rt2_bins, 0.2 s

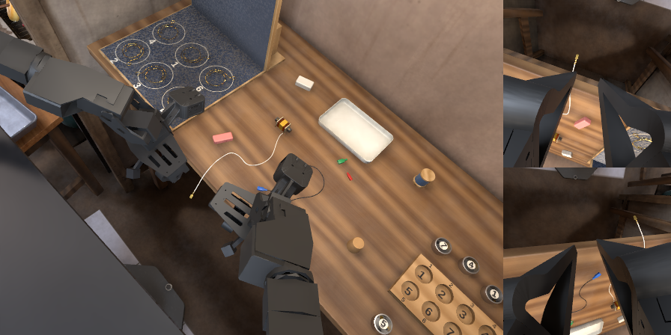R 359 -190 59, 6 29 -95, -22 94 27, 24. L 350 -20 43, 17 -21 -96, 9 98 -20, 26. Camera 204 -283 636, 39 25 -89, 68 -72 10

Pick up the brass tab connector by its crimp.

0 127 123 129 130 132 128 164 127 109 114 136 132 125 144
